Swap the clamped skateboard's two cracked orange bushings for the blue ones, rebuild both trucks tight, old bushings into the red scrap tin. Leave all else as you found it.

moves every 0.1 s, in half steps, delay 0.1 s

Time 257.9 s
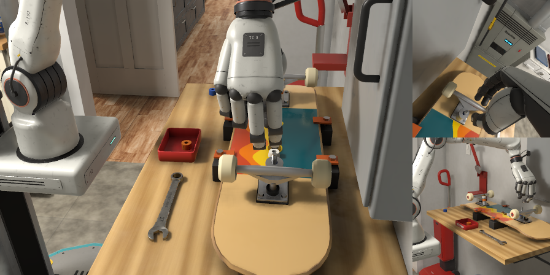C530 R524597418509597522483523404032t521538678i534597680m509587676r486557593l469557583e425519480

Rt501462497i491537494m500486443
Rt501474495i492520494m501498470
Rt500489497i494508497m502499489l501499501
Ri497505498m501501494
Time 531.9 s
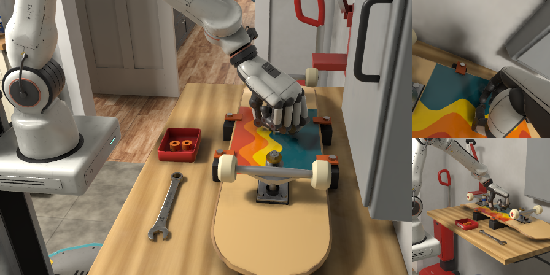C530 R538631475500600500584500446002t525549655i526582657m509562605r486557594l470556585e418515493

Rm500500496r500500496l500501497
Rt500504499i500497499m500500495r500500496l501500496
R497486499m500500495r500500496l501501496
R497466499t501504499i501496499m500500496r500501496l501501497
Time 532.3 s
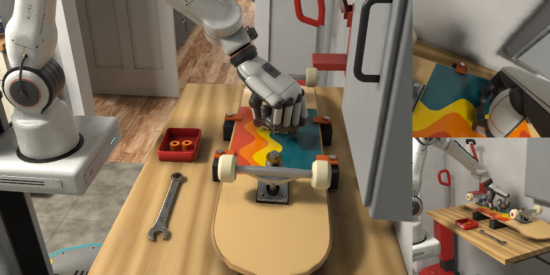C530 R538631475500600500584500446002t524549654i526582656m509562601r486557590l470556581e417515493

R498444501t501505498i501495498m500500496r500501496l500501497
R499430503500498500500t501506498i501494498m500500496r500501496l500501497
R501424513498492501500t501507497i501494497m500500496l500501497
R504426529497482503500t501508497i501493497m500501497r499501497
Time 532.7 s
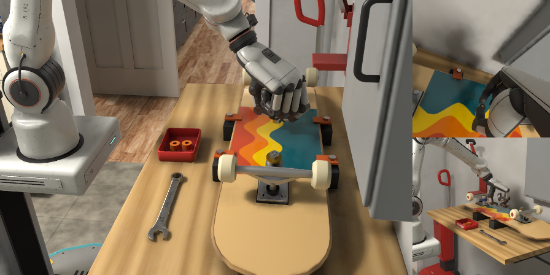C530 R538621475500600500584500446001t525549655i526581657m509562596r486558586l470557577e413514493

R507442551493472505500i501492496m500501497l500500498
R510464570492462506500t501509496r500502498l500500498
R511480580492456508500
R511488580492456508500t501510496i502491496m500501498r500502498l500501498
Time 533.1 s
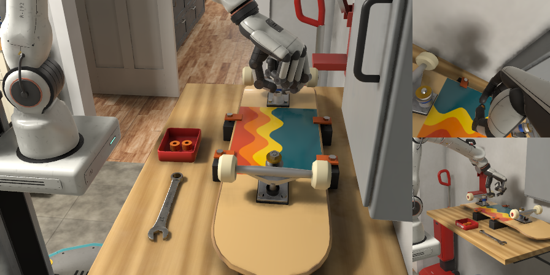C530 R540609485498600495593500464002t525549655i526581657m509563592r486559583l469558575e410513494

R510492578493456505500
R508494579493456505500i502491495m500501498r499501498
R508494579493456505500
R510494578494456507500
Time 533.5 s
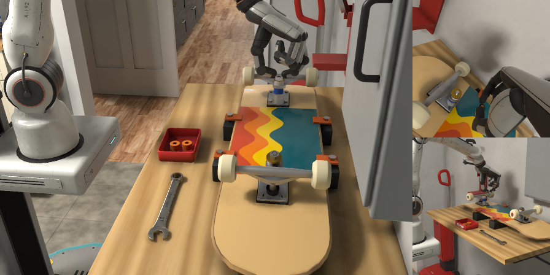C530 R542607504496599485600504500002t525549655i526581657m509564590r486561580l469559573e413514497

R509502570495464504500
R506520554497474503500
R503522532499486503500
R501512513
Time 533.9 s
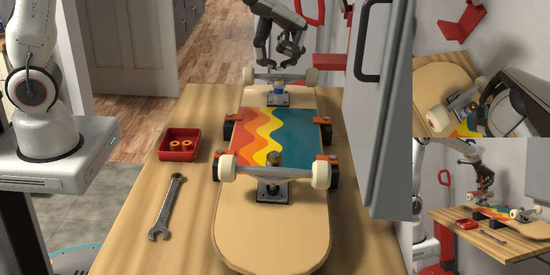C530 R544608517496598479597509523002t525549655i526581657m509564590r485561580l468559573e417515499

hold
R497498497502500499500
hold
R497498499502500499500
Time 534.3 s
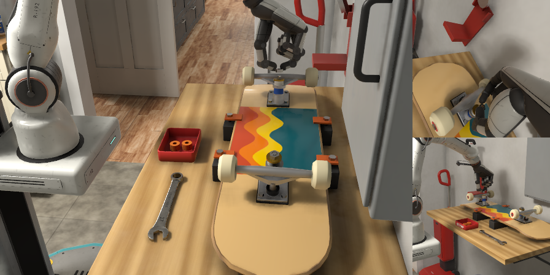C530 R545610519496598479596509525002t525549655i526581657m509564590r485561580l468559573e418516499

R498502496504500500500
R499508494507500501500
R499512494507500501500
R498512494
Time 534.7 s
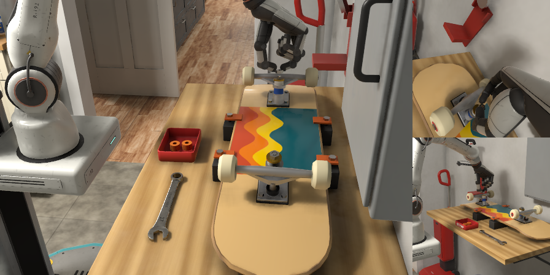C530 R545611519496598482596509525002t525549655i526581657m509564590r485561580l468559573e419516499

R497508497
hold
hold
R499500498500506500500
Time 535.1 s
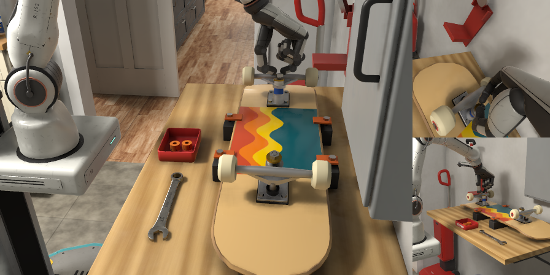C530 R545612518496598483596509526002t525549655i526581657m509564590r485561580l468559573e419516499

R499500498499514498500
R499500498498522496500
R499500498498530494500
R497502497499540492500
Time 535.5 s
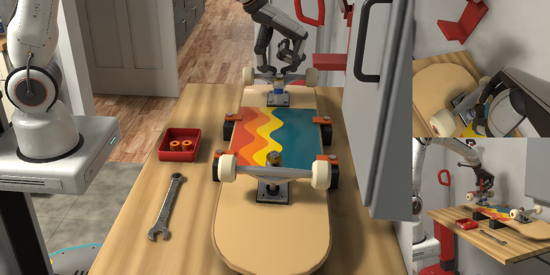C530 R545612518495598483599507513002t524549655i526581657m509564590r485561580l468559573e419516500

R497502497498546490500
R498500496497552488500
R498500496494560487500
R498500496494568487500
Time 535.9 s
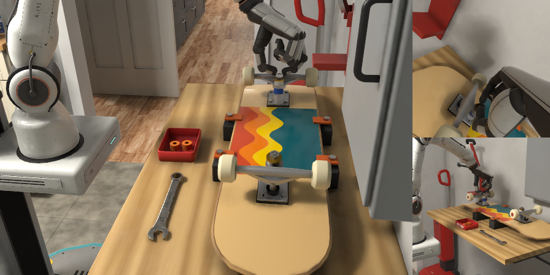C530 R545613518497599484599501483002t524549655i526581657m509564590r485561580l468559573e419516502

R498500496495572485500
R498500496495576485500
R497500497495578485500
R497500497495578485500
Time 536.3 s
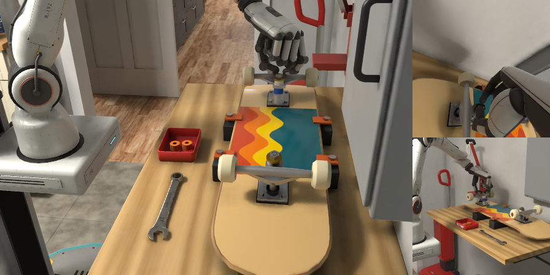C530 R545612518499599484571489430002t525549655i526581657m509564590r485561580l468559573e429521510

R497500497495562489500
R497500497498542494500
R497500497498524496500
hold
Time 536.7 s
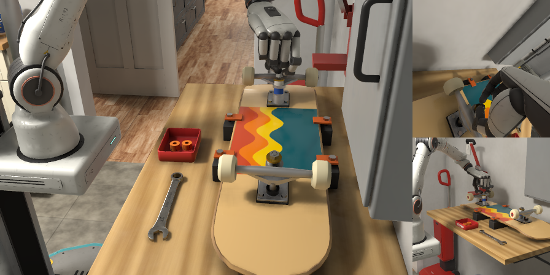C530 R546612517500598482539483409002t525550655i526581657m509564590r485561580l468559573e437527515

hold
Rt501508496i501492496m500500499r500500499
Rt500504499i500497499
Rt500499500i500501500m500500501r500501500
